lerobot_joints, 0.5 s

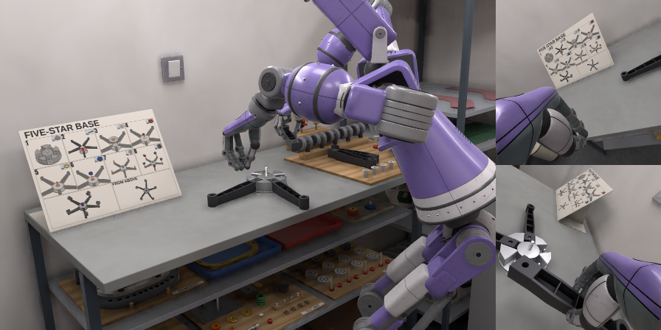R joints 20 139 -21 133 -122 3 -121, 411 -305 135, 1 -4 -100, 92 40 -1, 23, tips 15 27 124, 23 66 125, 6 65 125, -10 42 56. L joints 92 107 -48 133 95 -61 19, 380 338 222, 0 0 -100, -97 24 0, 0, tips 14 -41 123, 22 -50 125, 4 -50 125, -13 -51 122. Torso joints 388. Base. Camera 24 1486 582, 28 -92 -29, -96 -28 -4
{"right_j1.pos": 20.1, "right_j2.pos": 138.7, "right_j3.pos": -20.9, "right_j4.pos": 133.2, "right_j5.pos": -122.4, "right_j6.pos": 3.1, "right_j7.pos": -121.3, "right_grip.pos": 24, "right_thumb_x.pos": 15.3, "right_thumb_y.pos": 27.5, "right_thumb_z.pos": 123.9, "right_index_x.pos": 23.3, "right_index_y.pos": 65.6, "right_index_z.pos": 125.1, "right_middle_x.pos": 6.0, "right_middle_y.pos": 64.7, "right_middle_z.pos": 125.0, "right_ring_x.pos": -10.0, "right_ring_y.pos": 42.5, "right_ring_z.pos": 56.1, "left_j1.pos": 92.2, "left_j2.pos": 106.6, "left_j3.pos": -47.9, "left_j4.pos": 133.4, "left_j5.pos": 94.8, "left_j6.pos": -60.9, "left_j7.pos": 19.1, "left_grip.pos": 0, "left_thumb_x.pos": 14.0, "left_thumb_y.pos": -41.2, "left_thumb_z.pos": 123.2, "left_index_x.pos": 21.7, "left_index_y.pos": -50.2, "left_index_z.pos": 125.4, "left_middle_x.pos": 4.2, "left_middle_y.pos": -49.7, "left_middle_z.pos": 125.0, "left_ring_x.pos": -13.0, "left_ring_y.pos": -51.1, "left_ring_z.pos": 121.7, "t1.pos": 388.3, "forward.pos": 0.0, "left.pos": 0.0, "turn_left.pos": 0.0}

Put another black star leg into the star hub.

{"right_j1.pos": -4.2, "right_j2.pos": 123.6, "right_j3.pos": 10.1, "right_j4.pos": 129.2, "right_j5.pos": -133.7, "right_j6.pos": 36.4, "right_j7.pos": -99.3, "right_grip.pos": 8, "right_thumb_x.pos": 18.2, "right_thumb_y.pos": 56.2, "right_thumb_z.pos": 113.0, "right_index_x.pos": 21.5, "right_index_y.pos": 50.2, "right_index_z.pos": 120.1, "right_middle_x.pos": 5.4, "right_middle_y.pos": 50.5, "right_middle_z.pos": 119.1, "right_ring_x.pos": -9.9, "right_ring_y.pos": 42.1, "right_ring_z.pos": 56.6, "left_j1.pos": 92.2, "left_j2.pos": 106.7, "left_j3.pos": -48.0, "left_j4.pos": 133.5, "left_j5.pos": 94.8, "left_j6.pos": -60.7, "left_j7.pos": 19.1, "left_grip.pos": 0, "left_thumb_x.pos": 14.9, "left_thumb_y.pos": -43.5, "left_thumb_z.pos": 122.5, "left_index_x.pos": 21.3, "left_index_y.pos": -47.6, "left_index_z.pos": 124.7, "left_middle_x.pos": 4.3, "left_middle_y.pos": -48.6, "left_middle_z.pos": 124.4, "left_ring_x.pos": -13.0, "left_ring_y.pos": -51.0, "left_ring_z.pos": 121.7, "t1.pos": 388.9, "forward.pos": 0.0, "left.pos": 0.0, "turn_left.pos": 0.0}
